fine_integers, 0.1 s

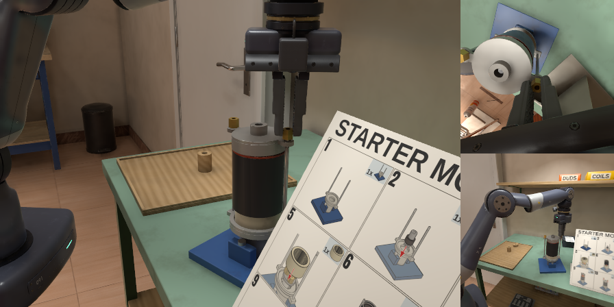R 602 -106 228, 0 0 -100, 100 1 0, 12. Camera 577 -656 394, -9 93 -35, 100 9 -1
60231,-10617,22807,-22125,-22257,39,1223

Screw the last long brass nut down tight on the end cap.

60160,-10677,22730,-26986,-16004,43,22
